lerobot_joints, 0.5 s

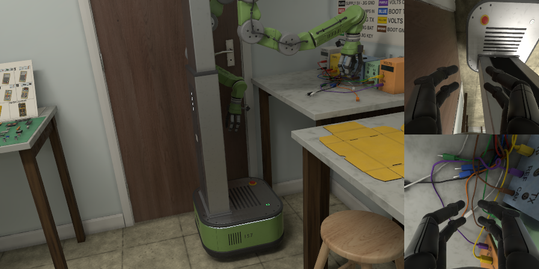R joints 7 -1 55 58 127 147 98, 531 -223 924, 1 10 -99, 95 32 4, 22, tips 18 -19 147, 18 19 147, -18 20 147, -18 -19 147. L joints -9 -37 -6 98 159 81 -105, 56 192 600, -25 0 -97, 0 -100 0, 50, tips 18 33 146, 18 -33 146, -18 -33 146, -18 33 146. Torso joints 745. Base. Camera -407 -1714 1305, 14 93 -35, 98 -19 -10
{"right_j1.pos": 6.7, "right_j2.pos": -0.8, "right_j3.pos": 54.9, "right_j4.pos": 57.9, "right_j5.pos": 127.3, "right_j6.pos": 146.8, "right_j7.pos": 97.9, "right_grip.pos": 18, "right_thumb_x.pos": 18.3, "right_thumb_y.pos": -19.2, "right_thumb_z.pos": 146.5, "right_index_x.pos": 18.4, "right_index_y.pos": 19.1, "right_index_z.pos": 146.8, "right_middle_x.pos": -18.4, "right_middle_y.pos": 19.6, "right_middle_z.pos": 147.0, "right_ring_x.pos": -18.4, "right_ring_y.pos": -19.5, "right_ring_z.pos": 146.7, "left_j1.pos": -8.9, "left_j2.pos": -37.0, "left_j3.pos": -6.2, "left_j4.pos": 97.8, "left_j5.pos": 159.0, "left_j6.pos": 81.5, "left_j7.pos": -105.5, "left_grip.pos": 40, "left_thumb_x.pos": 18.4, "left_thumb_y.pos": 33.1, "left_thumb_z.pos": 146.4, "left_index_x.pos": 18.4, "left_index_y.pos": -32.9, "left_index_z.pos": 146.4, "left_middle_x.pos": -18.4, "left_middle_y.pos": -32.9, "left_middle_z.pos": 146.4, "left_ring_x.pos": -18.4, "left_ring_y.pos": 32.9, "left_ring_z.pos": 146.4, "t1.pos": 745.0, "forward.pos": 0.0, "left.pos": 0.0, "turn_left.pos": 0.0}

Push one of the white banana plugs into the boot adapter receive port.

{"right_j1.pos": 16.8, "right_j2.pos": -3.7, "right_j3.pos": 37.8, "right_j4.pos": 80.5, "right_j5.pos": 151.9, "right_j6.pos": 131.4, "right_j7.pos": 145.2, "right_grip.pos": 18, "right_thumb_x.pos": 18.7, "right_thumb_y.pos": -19.3, "right_thumb_z.pos": 146.2, "right_index_x.pos": 18.4, "right_index_y.pos": 19.1, "right_index_z.pos": 146.8, "right_middle_x.pos": -18.4, "right_middle_y.pos": 19.9, "right_middle_z.pos": 146.4, "right_ring_x.pos": -18.4, "right_ring_y.pos": -19.6, "right_ring_z.pos": 146.1, "left_j1.pos": -8.9, "left_j2.pos": -37.3, "left_j3.pos": -6.1, "left_j4.pos": 98.4, "left_j5.pos": 158.8, "left_j6.pos": 81.9, "left_j7.pos": -105.6, "left_grip.pos": 40, "left_thumb_x.pos": 18.4, "left_thumb_y.pos": 32.9, "left_thumb_z.pos": 146.3, "left_index_x.pos": 18.4, "left_index_y.pos": -32.6, "left_index_z.pos": 147.0, "left_middle_x.pos": -18.4, "left_middle_y.pos": -32.6, "left_middle_z.pos": 147.0, "left_ring_x.pos": -18.4, "left_ring_y.pos": 32.6, "left_ring_z.pos": 147.0, "t1.pos": 742.4, "forward.pos": 0.0, "left.pos": 0.0, "turn_left.pos": 0.0}
